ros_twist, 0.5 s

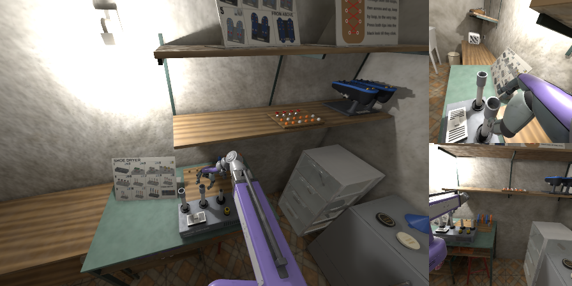R 529 249 270, -34 26 -90, 44 89 9, 53, tips 15 14 122, 24 84 123, 6 81 123, -8 31 77, -18 32 69. Base. Camera 43 175 922, 80 2 -60, 3 -100 0

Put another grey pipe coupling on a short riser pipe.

twist: {linear: {x: 0.119, y: -0.073, z: -0.020}, angular: {x: -0.04, y: 0.00, z: -0.18}}
gripper: {position: 0.054}
thumb: {thumb_x: 0.000, thumb_y: 0.000, thumb_z: 0.000}
index: {index_x: 0.000, index_y: -0.003, index_z: 0.000}
middle: {middle_x: 0.000, middle_y: 0.000, middle_z: 0.000}
ring: {ring_x: 0.000, ring_y: 0.000, ring_z: 0.002}
little: {little_x: 0.000, little_y: 0.000, little_z: 0.003}
cmd_vel: {linear: {x: 0.000, y: 0.000}, angular: {z: 0.000}}
